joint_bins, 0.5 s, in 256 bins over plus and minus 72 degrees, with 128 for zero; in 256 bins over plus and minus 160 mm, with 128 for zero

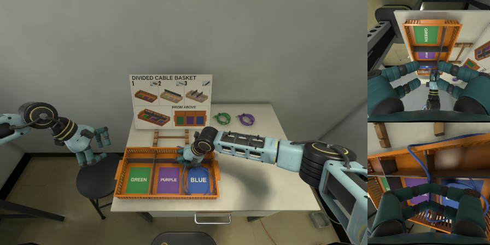R joints 54 26 -91 85 64 -52 158, 438 -7 839, 7 34 -94, -9 -93 -35, 0, tips 19 -3 110, 19 7 110, -19 6 109, -19 -5 110. L joints 70 82 -87 115 -77 63 25, 394 273 1008, 0 -42 -91, 100 0 1, 27, tips 19 22 109, 19 -22 109, -19 -22 109, -19 22 109. Torso joints 820. Base. Head 0 52. Camera 129 1 1513, 62 0 -79, 0 -100 0

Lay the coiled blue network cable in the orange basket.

118 136 132 121 147 143 116 0 128 128 128 128 128 128 128 128 128 128 128 128 128 128 128 128 128 128 128 62 128 128 128 128 128 128 128 128 128 128 128 128 128 128 128 128 128 128
